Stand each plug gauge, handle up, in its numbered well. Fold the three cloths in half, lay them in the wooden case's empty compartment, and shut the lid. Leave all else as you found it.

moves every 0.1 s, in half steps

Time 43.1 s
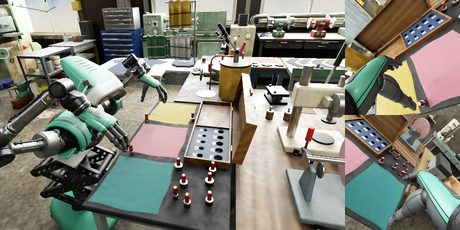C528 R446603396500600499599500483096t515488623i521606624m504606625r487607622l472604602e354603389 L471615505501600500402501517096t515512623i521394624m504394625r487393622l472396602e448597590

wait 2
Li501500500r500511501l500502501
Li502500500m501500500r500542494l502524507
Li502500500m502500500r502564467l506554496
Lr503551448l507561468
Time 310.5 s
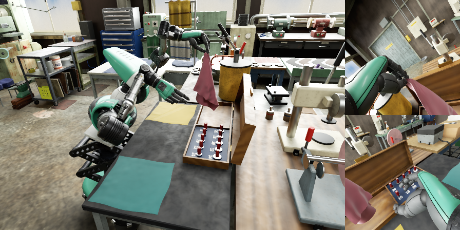C528 R511605489571565526534500406046t515517624i523578625m506578625r490540566l479539559e440611428 L538557514558582499418558502000t515454623i524447626m505450624r490457556l478458551e479580586

R509492553498514502500
R507490554500514500500m500501500e551454550
R509492553500514500500e535444555
R509492553500514502500e517432556
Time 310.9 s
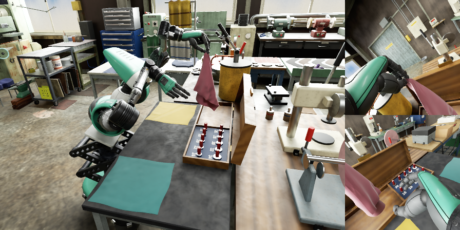C528 R513603500573566518523500403050t515514624i523580625m506579626r490540566l479539560e450600439 L538557514558582499418558502000t515454623i524447626m505450624r490457556l478458551e479580586

R507490554498516502500e510430559
R506490550498514500500e508440560
R508492545500512500500e505452556
R506494537500510500500e504462548
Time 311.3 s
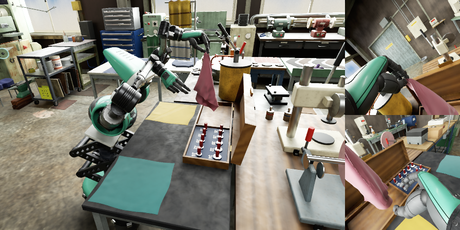C528 R515601510574566510513500401050t515514624i523580625m506579626r490540566l479539560e451587452 L538557514558582499418558502000t515454623i524447626m505450624r490457556l478458551e479580586

R503494530500508502500e503470540
R501494520500506502500e501480528
R502496514e501488518
hold
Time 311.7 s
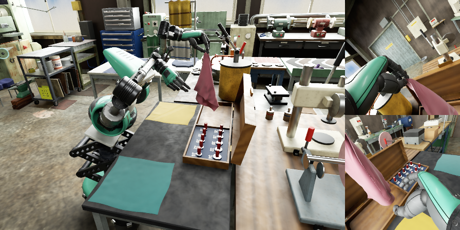C528 R515601514574567507509500400050t515514624i523580625m506579626r490540566l479539560e452583458 L537557514558582499418558502000t515454623i524447626m505450624r490457556l478458551e479580586

R500500502
hold
hold
hold
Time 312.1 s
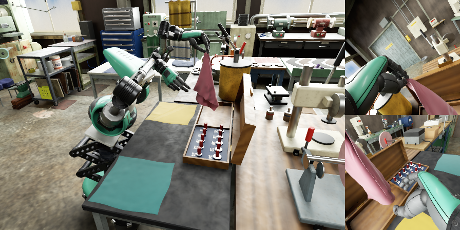C528 R515601514574567507510500400050t515514624i523580625m506579625r490540566l479539560e452582458 L537557514558582499418558502000t515454623i524447626m505450624r490457556l478458551e479580586

hold
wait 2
R506500499t500501500m500499500
R512502500t500506500i500497500m500497499r500500499l500500499
R522504500t500502500i500498500m500498500r499500500l500499500
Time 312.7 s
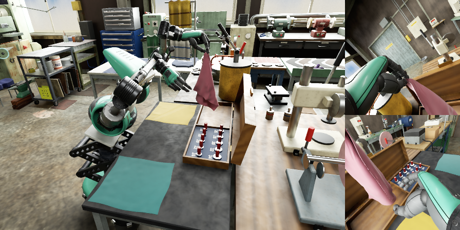C528 R517601514574567507510500400046t515517624i523578625m506578625r490540566l479539559e453583458 L537557514558582499418558502000t515454623i524447626m505450624r490457556l478458551e479580586

R530506499t500505500i500498500m500497500r500500499l500500499
R535506500t500499500m500500501r500500501l500500501
R535508500r501500500
R534506498m500501500r500500501
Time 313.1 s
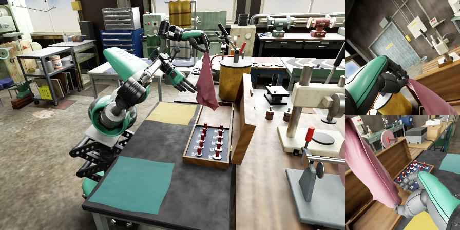C528 R525603514574567507509500400045t515517624i523577625m506577626r491540566l478539560e456584460 L538557514558582499418558502000t515454623i524447626m505450624r490457556l478458551e479580586

R530506499
R522504500
R514502500
Rr500500499
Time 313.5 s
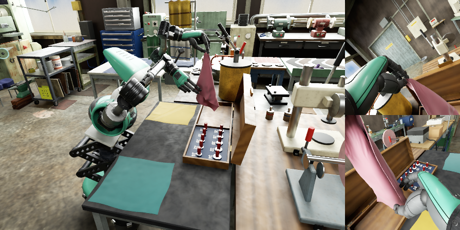C528 R529604513574567507509500400045t515517624i523577625m506577625r490540567l478539560e458585461 L538557514558582499418558502000t515454623i524447626m505450624r490457556l478458551e479580586

hold
hold
hold
hold
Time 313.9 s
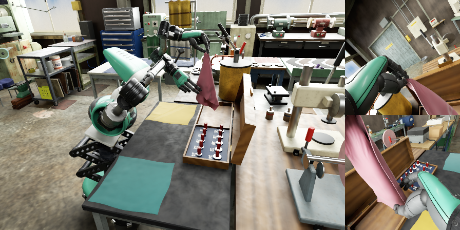C528 R529604513574567507510500400045t515517624i523577625m506577625r490540566l478539560e458585461 L538557514558582499418558502000t515454623i524447626m505450624r490457556l478458551e479580586

hold
Rt500503500i500497500m500496500
Rt500505500i500495500m500495500
Rm500495500
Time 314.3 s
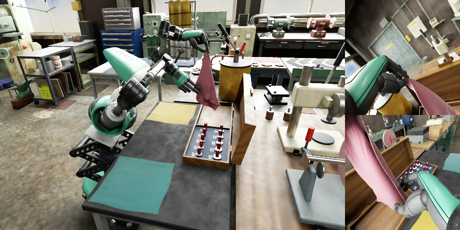C528 R529604513574567507510500400039t515520624i523574625m506573625r490540566l478539560e458585461 L538557514558582499418558502000t515454623i524447626m505450624r490457556l478458551e479580586

Rt500504500i500496500m500495500
Rt500504500i500496500m500495500
Ri500496500m500495500
Rt500504500i500496500m500495500
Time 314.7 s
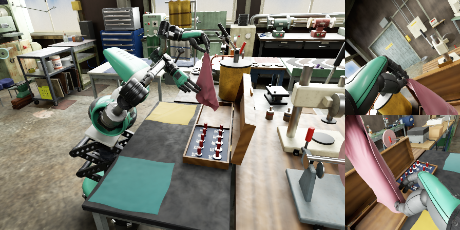C528 R529604513574567507510500400029t515524624i523569625m506567626r490540566l478539560e458585461 L538557514558582499418558502000t515454623i524447626m505450624r490457556l478458551e479580586

Rt500504500i500496500m500495500
Rt500504500i500496500m500495500
Rt500504500i500496500m500494500
Rt500504500i500496500m500494500
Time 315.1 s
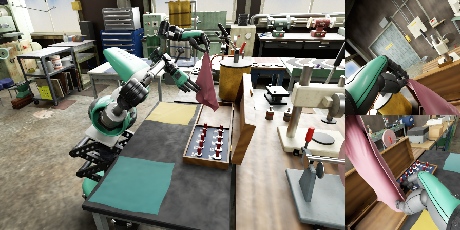C528 R529604513574567507510500400020t516528624i523565625m506562626r490540566l478539560e458585461 L538557514558582499418558502000t515454623i524447626m505450624r490457556l478458551e479580586

Rt499504500i500495500m500494500
Rt499504500i500495500m500494500
Rt500504500i500495500m500494500
Rt500505500i500495500m500494500
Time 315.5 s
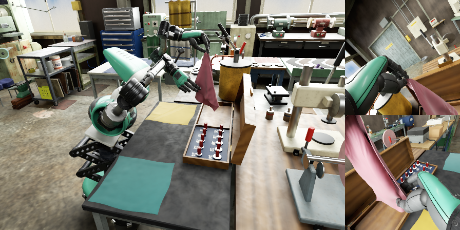C528 R529604513574567507510500400007t515533624i523558625m506553626r490540566l478539560e458585461 L538557514558582499418558502000t515454623i524447626m505450624r490457556l478458551e479580586

Rt500505500i500495500m500494499
Rt500505500i500495500m500494499
Rt500506500i500494500
Rt500506500i500494500
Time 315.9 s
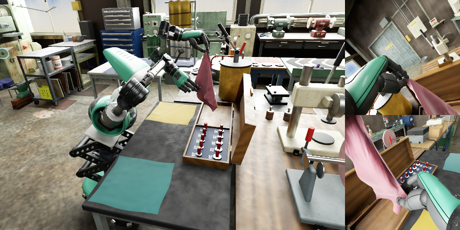C528 R529604513574567507510500400001t515536626i524554626m507550627r490540566l478539560e458585461 L538557514558582499418558502000t515454623i524447626m505450624r490457556l478458551e479580586

Rt500505499i500493499
Rt500509497i499495498m499494497l500500499
Rt501517495i498493498m499491496r500500498l501500498
Rt501523492i497491496m498488494r500500497l501500497
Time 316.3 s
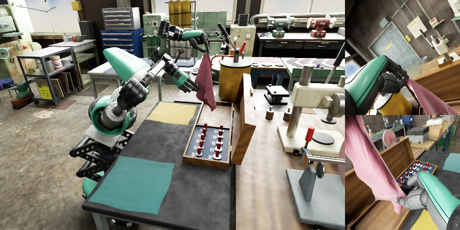C528 R529604513574567507510500400000t515536626i524552626m507550627r490540565l479539559e458585461 L538557514558582499418558502000t515454623i524447626m505450624r490457556l478458551e479580586

Rt502524492i497490496r500500497
Rr500500497l501500497
Rr500500497
Rr500500497l501500498
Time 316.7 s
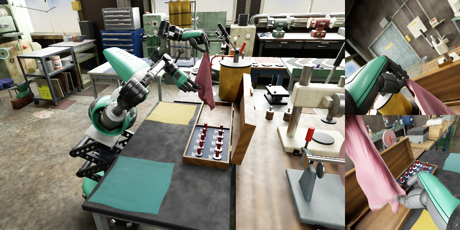C528 R529604513574567507510500400000t516539625i525551626m502546625r490540561l479539555e458585461 L538557514558582499418558502000t515454623i524447626m505450624r490457556l478458551e479580586

Rr500500497l500500498
Rl500500498
Rr500501497l500500498
Rl500501498
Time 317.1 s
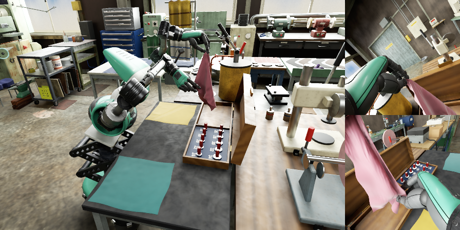C528 R529604513574567507510500400000t516539625i525551626m502546625r491540558l479539553e458585461 L538557514558582499418558502000t515454623i524447626m505450624r490457556l478458551e479580586

hold
Rr499501499
Rl500501499
Rr499501499
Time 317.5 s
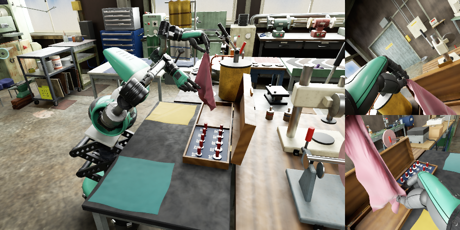C528 R529604513574567507510500400000t516539625i525551626m502546625r490541557l479541552e458585461 L538557514558582499418558502000t515454623i524447626m505450624r490457556l478458551e479580586

Rr500502499l500501499
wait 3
Rt501520492
Rt501515494i498494498m503496497r500499502l500500501
Rt500503497i499504499m504507499r500497503l501499503
Rt499493499i499511500m502515500r500498508l501498507
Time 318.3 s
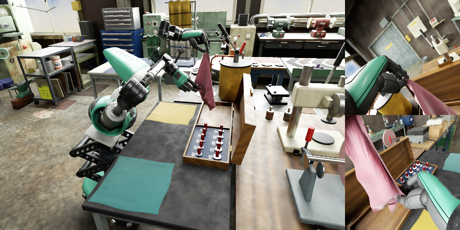C528 R529604513574567507510500400000t517540625i525553626m505549625r490542558l478541552e458585461 L538557514558582499418558502000t515454623i524447626m505450624r490457556l478458551e479580586

Rt498490500i500514500m502515500r500499505l500498505
Rt498489500i499510499m501513500r500500503l500499503
Rt499495500i500503499m501505500r500500502l500500502
Rt500499500m500501500
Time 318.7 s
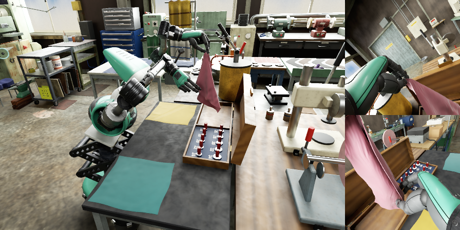C528 R529604513574567507510500400020t515530624i524565625m507565625r490540563l478539557e458585461 L538557514558582499418558502000t515454623i524447626m505450624r490457556l478458551e479580586

Rt500502500i500501500m500501500r500500503l501500502
R494500501t501508499i499499500m500498499r500500501e494494499
R488500500t501513497i499496499m500495498r500500498l500500498
R482498499t500498501i500500501m500499501r500500501l500500501
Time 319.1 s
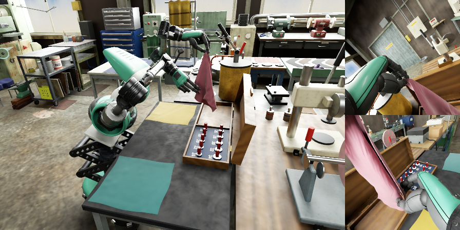C528 R528604513574567507510500400015t515534624i523565625m507564624r490540565l479539559e457585460 L538557514558582499418558502000t515454623i524447626m505450624r490457556l478458551e479580586

R483500497t500499500i501500500m500500501r500500501l500500501
R489500498t500502500i500498500m500499500r500500499l500500499
Rt500496501i500499500m500501500r500500501l500500501
Rl500500501
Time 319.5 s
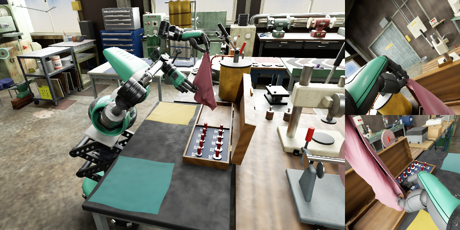C528 R526604513574567507510500400010t516537623i523562625m507562625r490540564l479539558e456585459 L538557514558582499418558502000t515454623i524447626m505450624r490457556l478458551e479580586

Rt499498501i500500501m500499501
Rt500504500i500496500m500496500
Ri500495500m500495500
Rt500505500i500494500m500495500
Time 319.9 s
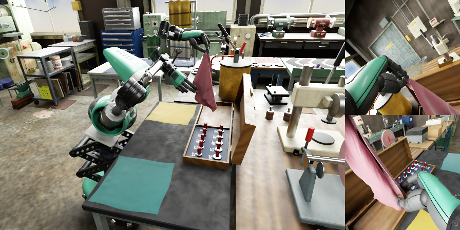C528 R526604513574567507510500400008t515536624i523560625m507560625r490540566l479539560e456585459 L538557514558582499418558502000t515454623i524447626m505450624r490457556l478458551e479580586

Rt500504500i500495500m500495500
Rt500504500i500494500m500495500
Rt500504500i500494500m500495500
Rt500504500i500494499m500495500
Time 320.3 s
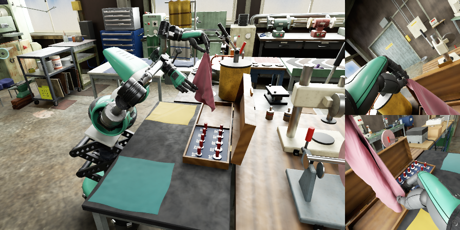C528 R526604513574567507510500400000t515540625i524553626m507554626r490540566l479539560e456585459 L538557514558582499418558502000t515454623i524447626m505450624r490457556l478458551e479580586

Rt500506500i500493499m500494500
Rt500507499m500493499
Rt500507498i499496499m499496498l500500499
Rt501516494i497493497m498491495r500500498l500500498
